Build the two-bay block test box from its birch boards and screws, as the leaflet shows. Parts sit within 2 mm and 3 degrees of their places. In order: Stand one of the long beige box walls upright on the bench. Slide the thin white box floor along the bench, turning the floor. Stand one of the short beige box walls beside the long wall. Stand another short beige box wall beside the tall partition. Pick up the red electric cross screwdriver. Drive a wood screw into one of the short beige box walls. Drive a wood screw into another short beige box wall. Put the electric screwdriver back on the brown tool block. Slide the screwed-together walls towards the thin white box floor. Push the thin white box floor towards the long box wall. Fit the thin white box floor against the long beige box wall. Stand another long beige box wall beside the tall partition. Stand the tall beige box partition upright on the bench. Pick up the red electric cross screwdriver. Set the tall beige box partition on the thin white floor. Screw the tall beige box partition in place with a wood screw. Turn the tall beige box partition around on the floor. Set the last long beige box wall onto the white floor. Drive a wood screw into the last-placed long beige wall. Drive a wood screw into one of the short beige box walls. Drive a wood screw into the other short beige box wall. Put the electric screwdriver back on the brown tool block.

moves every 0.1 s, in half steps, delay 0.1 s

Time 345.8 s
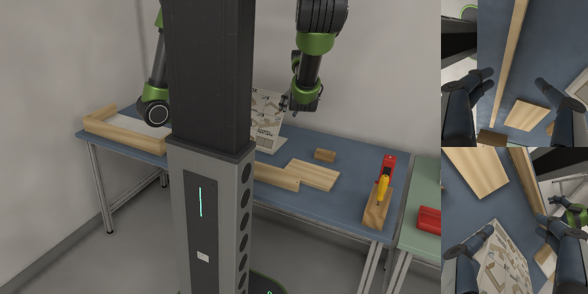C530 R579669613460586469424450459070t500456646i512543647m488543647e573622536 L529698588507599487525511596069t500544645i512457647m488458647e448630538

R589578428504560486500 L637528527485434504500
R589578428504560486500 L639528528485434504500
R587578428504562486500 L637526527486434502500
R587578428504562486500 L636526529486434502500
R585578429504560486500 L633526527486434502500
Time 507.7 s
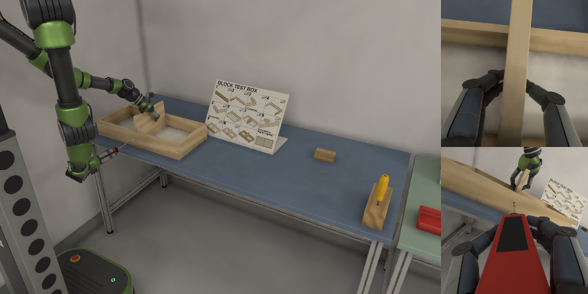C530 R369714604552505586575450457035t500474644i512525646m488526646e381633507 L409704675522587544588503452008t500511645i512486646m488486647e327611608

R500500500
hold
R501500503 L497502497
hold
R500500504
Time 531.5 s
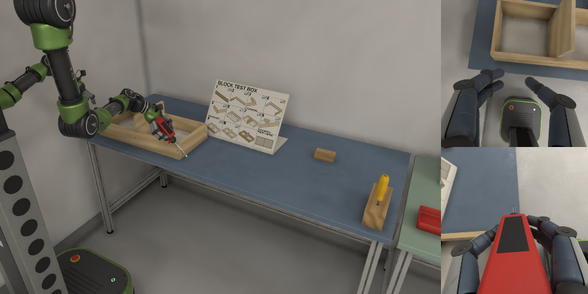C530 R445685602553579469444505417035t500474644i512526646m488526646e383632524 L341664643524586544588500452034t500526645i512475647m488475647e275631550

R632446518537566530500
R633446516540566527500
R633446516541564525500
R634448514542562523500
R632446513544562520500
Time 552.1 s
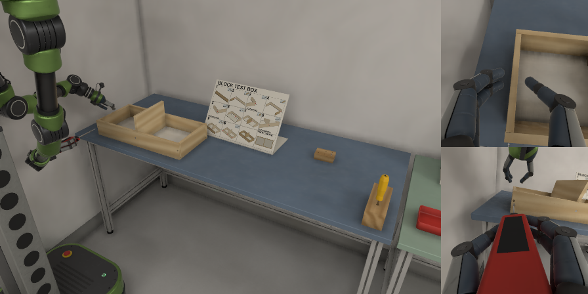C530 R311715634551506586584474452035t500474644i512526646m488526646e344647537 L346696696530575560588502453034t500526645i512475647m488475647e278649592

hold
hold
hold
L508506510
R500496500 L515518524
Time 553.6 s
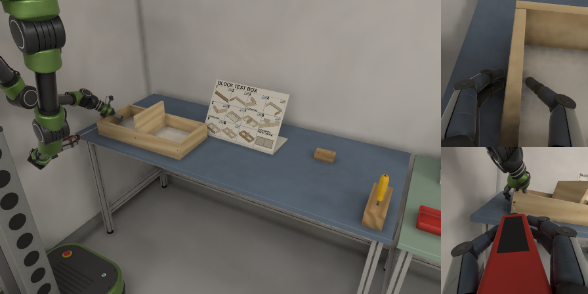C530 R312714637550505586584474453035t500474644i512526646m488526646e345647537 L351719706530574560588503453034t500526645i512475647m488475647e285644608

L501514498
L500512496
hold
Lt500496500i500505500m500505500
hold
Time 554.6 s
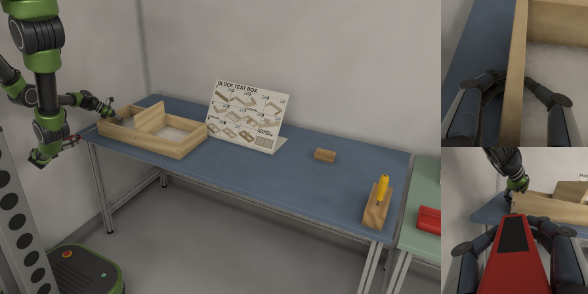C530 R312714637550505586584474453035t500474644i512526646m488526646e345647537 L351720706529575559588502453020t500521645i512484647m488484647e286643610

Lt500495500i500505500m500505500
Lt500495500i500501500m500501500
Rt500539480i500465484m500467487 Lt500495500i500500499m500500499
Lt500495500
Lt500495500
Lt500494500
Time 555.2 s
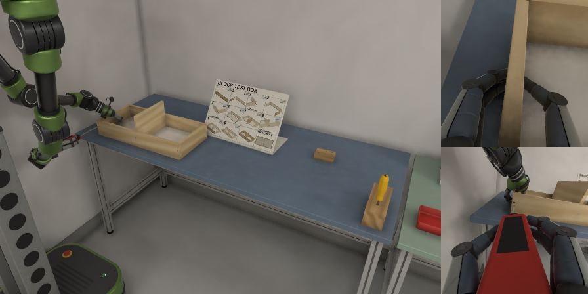C530 R312714637550505586584474453035t500474644i512526646m488526646e345647537 L352720706530575559588502453013t500514646i512484647m488484647e286643610

Lt500485493i500512496m500512496
Lt500472483i500525489m500524489
Lt500463472i500533482m500533482
hold
Li500532482
hold
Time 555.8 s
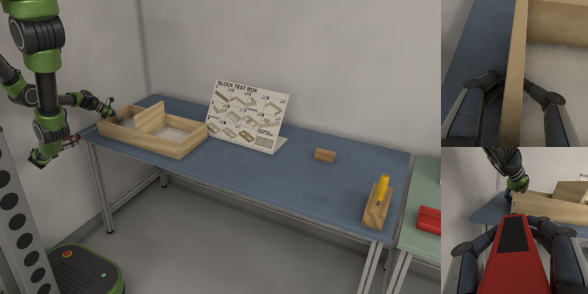C530 R312714637550505586584474453035t500474644i512526646m488526646e345647537 L352720706529575559588502453008t500511644i512486646m488486646e286643610

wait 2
R500498500
hold
R501500503
R501500503
R503500503
R504498506
R506498507
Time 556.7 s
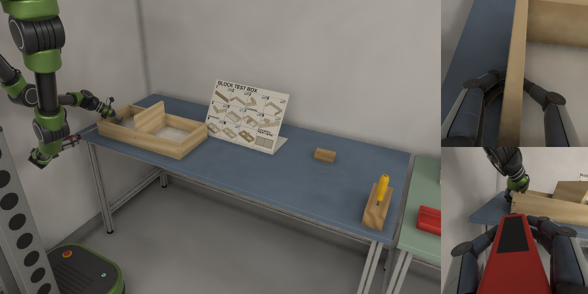C530 R313714638550505586584474453035t500474644i512526646m488526646e345647538 L352720706529575559588502453008t500511644i512486646m488486646e286643610

R505498509
R505500509
R505500509
R505500509499500502500
R505498509
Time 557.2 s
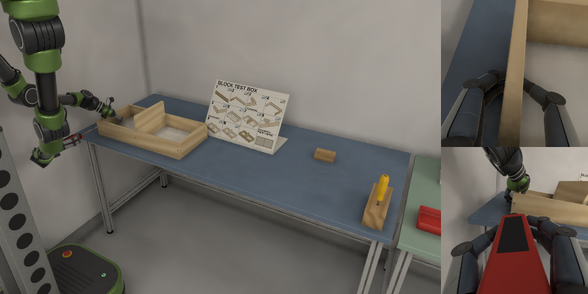C530 R314714640550506586584474453035t500474644i512526646m488526646e344647539 L352720706529575559588502453008t500511644i512486646m488486646e286643610

R505498509
R507498508
R506500507
R506500507
R504500506
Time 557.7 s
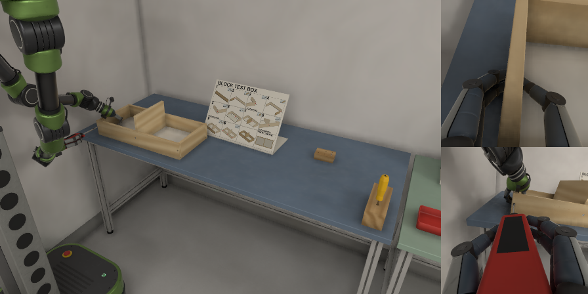C530 R315714642550506586584475453035t500474644i512526646m488526646e344647540 L352720706529575559588502453008t500511644i512486646m488486646e286643610

R504498506
R503498503
R503498503
hold
hold
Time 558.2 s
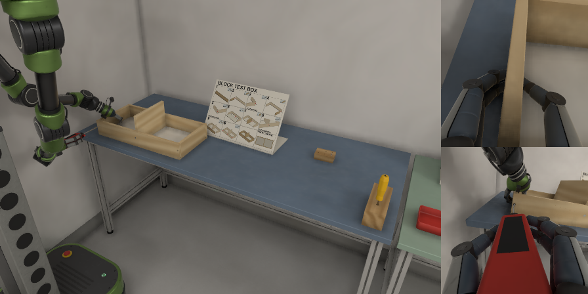C530 R315714642550506586585475453035t500474644i512526646m488526646e344647541 L352720706529575559588502453008t500511644i512486646m488486646e286643610

R503498503500500500500
hold
hold
R505498504 L497510492
hold
L496510489
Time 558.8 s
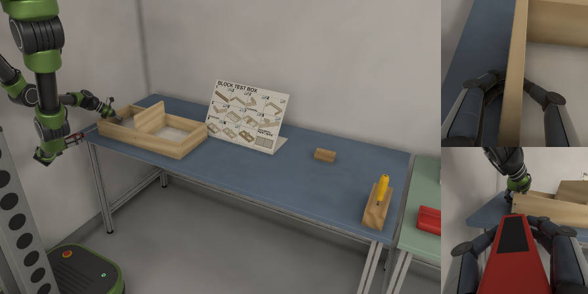C530 R315714643550506587585475453035t500474644i512526646m488526646e344647541 L352720706529575559588502453008t500512644i512486646m488486646e286643610

R506496505
L494510489
R506496507
L495510487t500464475m500532482
R505496509
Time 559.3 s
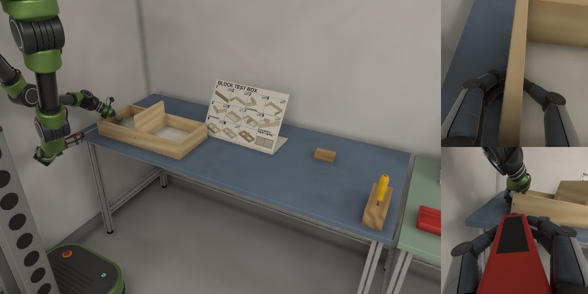C530 R316714643550506586584474453035t500474644i512526646m488526646e345647541 L352720706529575559588503453008t500512644i512487646m488486646e286643610

hold
hold
R507496510
hold
hold
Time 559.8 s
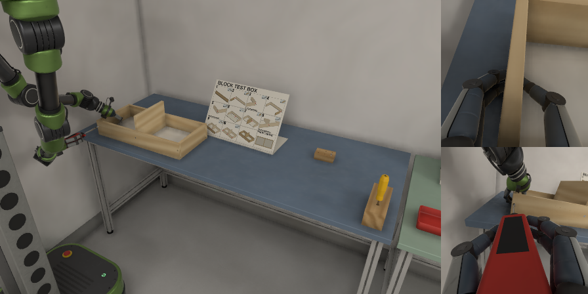C530 R316714643550506586584474453035t500474644i512526646m488526646e345647541 L352720706529575559588503453008t500512644i512487646m488486646e286643610

R507494510
hold
hold
hold
hold
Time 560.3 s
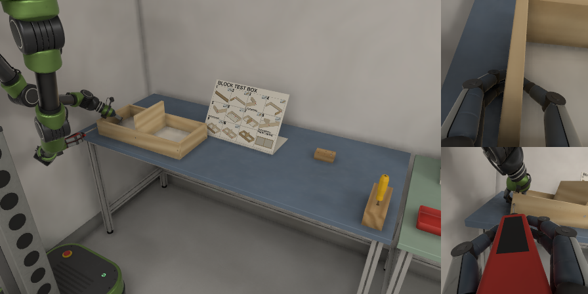C530 R316714643550506586584474453035t500474644i512526646m488526646e345647541 L352720706529575559588503453008t500512644i512487646m488486646e286643610

R507496510
L494512484
R508496512 L494514484
L493516481
R509496513 Lt500463474m500531483
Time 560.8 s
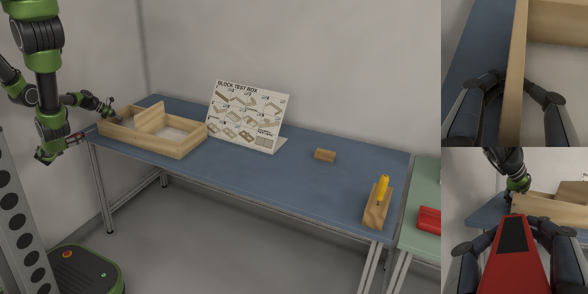C530 R316714643550506586584474453035t500474644i512526646m488526646e345647541 L352720706529575559588503453008t500512644i512487646m488486646e286643610

R509496515t500540479i500467487m500467486 L492518479
L492520479
R509496515
L490522478
hold
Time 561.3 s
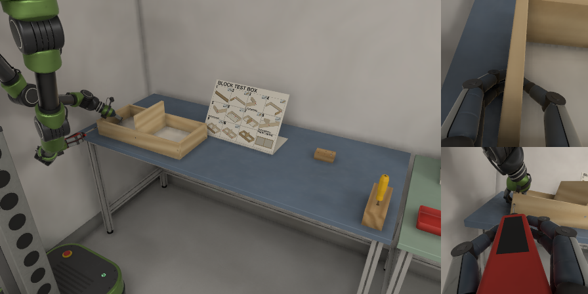C530 R316715644550506586584474453035t500474644i512526646m488526646e344646542 L352720706529575559588503453008t500512644i512486646m488486646e286643610

R509494515
hold
R509496515
R509496515
hold
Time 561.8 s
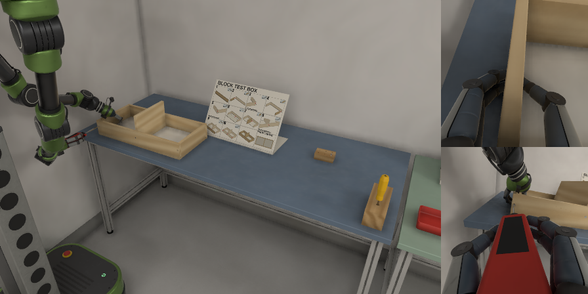C530 R316715644550506587584474453035t500474644i512526646m488526646e344646542 L352720706529575559588503453008t500512644i512487646m488486646e286643610

R509494515
R509494515
R510494516
hold
hold
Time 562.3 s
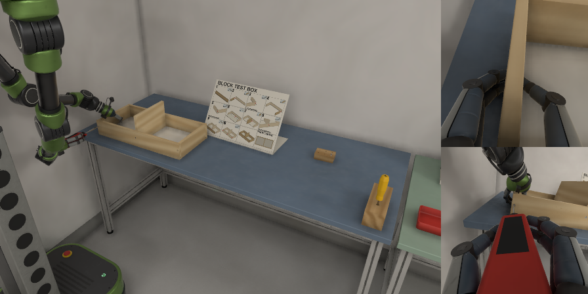C530 R317714644550506587584474453035t500474644i512526646m488526646e345646542 L352720706529575559588503453008t500512644i512487646m488486646e286643610

R509496515
R509496515
R510496518
hold
hold
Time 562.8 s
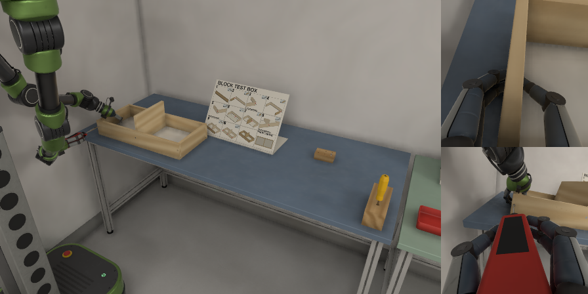C530 R317715645550505587584473453035t500474644i512526646m488526646e344646542 L352720706529575559588503453008t500512644i512487646m488486646e286643610

hold
hold
R510494516
hold
hold
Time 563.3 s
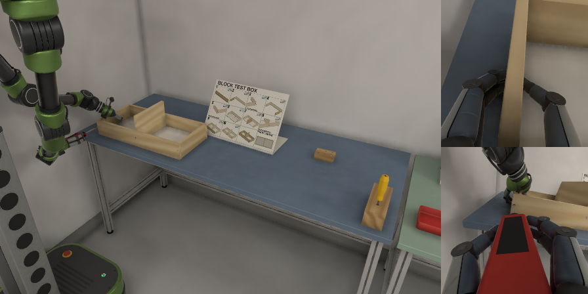C530 R317715645550505587584473453035t500474644i512525646m488526646e344646542 L352720706529575559588503453008t500512644i512487646m488486646e286643610

hold
R508496517
hold
hold
R508494517 L491522476
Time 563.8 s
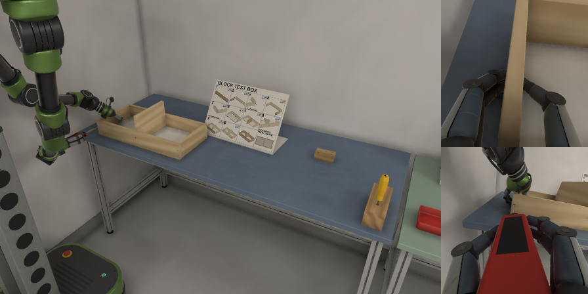C530 R317715645550505587584473453035t500474644i512526646m488526646e344646543 L352720706529575559588503453008t500512644i512487646m488486646e286643610

hold
R510494516
hold
R510494516
R510494518
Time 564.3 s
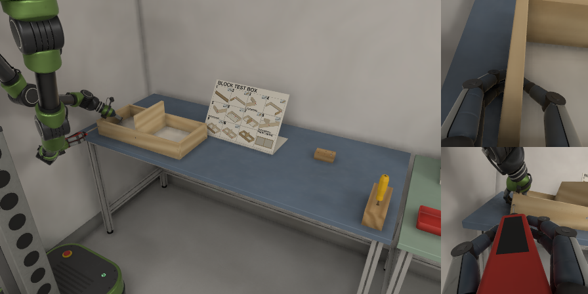C530 R317715645550505587584473453035t500474644i512526646m488526646e344646543 L352720706529575559588503453008t500512644i512487646m488486646e286643610

hold
R510496518
hold
hold
R511494518
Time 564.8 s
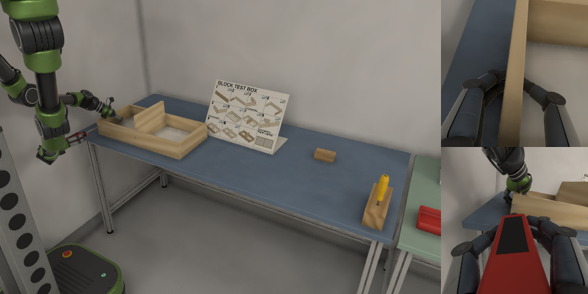C530 R317715646550505586584473453035t500474644i512526646m488526646e344646543 L352720706529575559588503453008t500512644i512487646m488486646e286643610

hold
hold
R511494518
hold
hold
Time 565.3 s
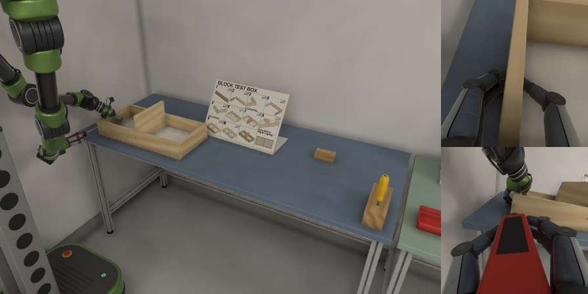C530 R317715646550505587584473453035t500474644i512526646m488526646e344646543 L352720706529575559588503453008t500512644i512487646m488486646e286643610

R511494518
hold
R511496518
hold
R511494518
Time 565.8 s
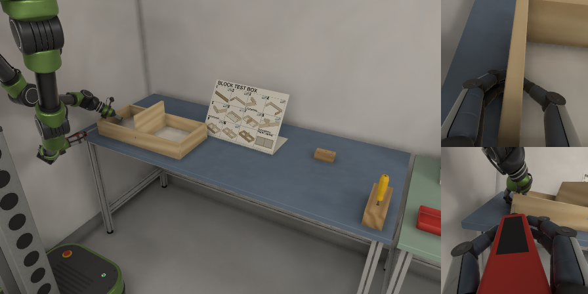C530 R318715646550505587584473453035t500474644i512526646m488526646e344646544 L352720706529575559588503453008t500512644i512487646m488486646e286643610

R511494518
R511494518
hold
R511494518
hold
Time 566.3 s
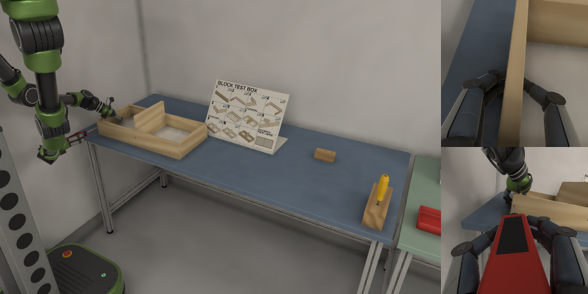C530 R318715647550505587584473453035t500474644i512526646m488526646e344646544 L352720706529575559588503453008t500512644i512487646m488486646e286643610

hold
L492522474
hold
hold
hold
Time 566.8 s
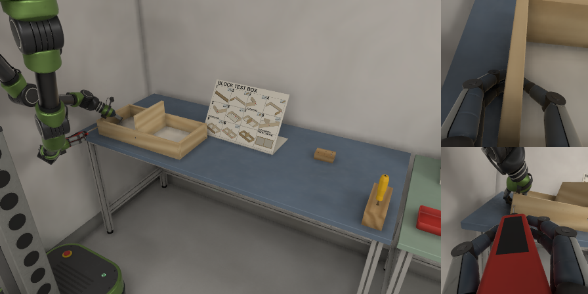C530 R318715647550505587584473453035t500474644i512525646m488526646e344646544 L352720706529575559588503453008t500512644i512486646m488486646e286643610

L493522473
hold
R511494518
hold
hold
hold
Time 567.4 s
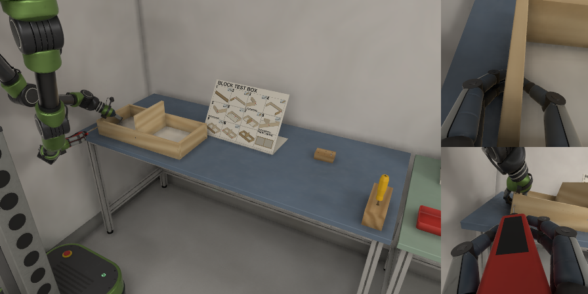C530 R318715647550505587584472453035t500474644i512525645m488527646e344646544 L352720706529575559588503453008t500511644i512486646m488486646e286643610

R513492519
hold
R512494521
hold
hold
hold
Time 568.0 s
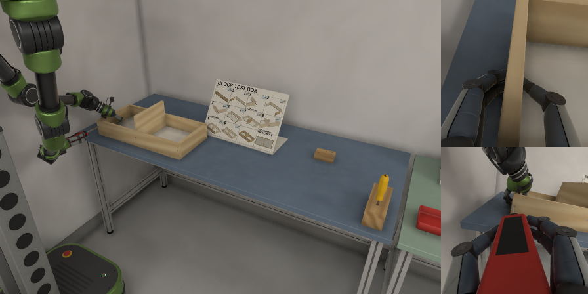C530 R318715647550505587584472453035t500474643i512525645m488527646e344645544 L352720706529575559588503453008t500511644i512486646m488486646e287643610

R511492518 L492520474
R512494517 L494518475
R509494515502500505500 L493516477
R508496512 L493514481503500499500
R507496510500500504500 L494510484
